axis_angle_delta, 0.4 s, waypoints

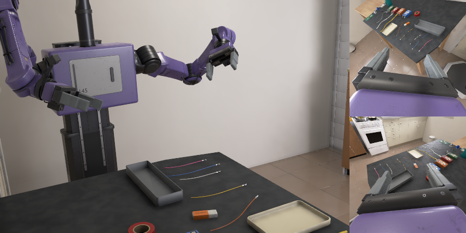R 553 -150 273, 62 71 -33, 78 -58 22, 94. L 410 387 285, 65 -55 -52, -76 -52 -40, 94. Camera 1538 -418 503, -85 45 -27, 48 87 -6

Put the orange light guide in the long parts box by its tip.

right position: 0.0 0.0 -5.9
left position: 0.0 0.0 -5.9
